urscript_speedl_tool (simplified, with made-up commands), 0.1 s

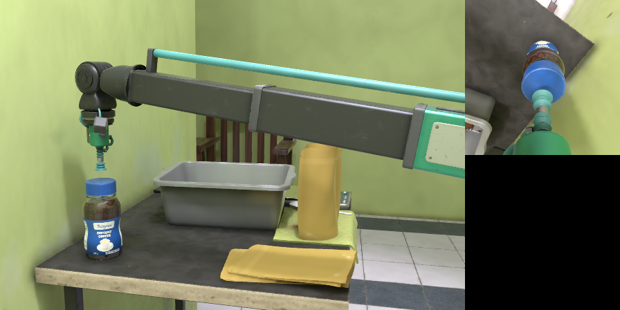R -280 213 1019, 0 100 0, -86 0 -52, 40. Camera 405, 0 17 98, 100 0 0

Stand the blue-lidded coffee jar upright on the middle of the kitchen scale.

speedl(in_tool([-0.004, -0.003, 0.025, 0.00, 0.00, 0.00]), a=5)
rq_move(255)
